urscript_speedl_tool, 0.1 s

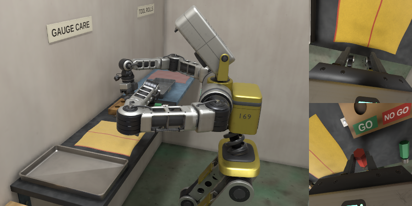R -119 607 1437, 12 99 -7, 43 1 90, 30. L -61 615 1151, -23 97 8, 31 0 95, 60. Base. Camera 1553, 0 39 92, 100 -1 0

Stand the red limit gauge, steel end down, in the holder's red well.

speedl(in_tool([0.067, 0.051, -0.080, 0.01, 0.68, -0.16]), a=5) # right
rq_move(209) # right
speedl(in_tool([0.000, 0.000, 0.000, 0.00, 0.00, 0.00]), a=5) # left
rq_move(116) # left
set_base([0.000, 0.000, 0.00])
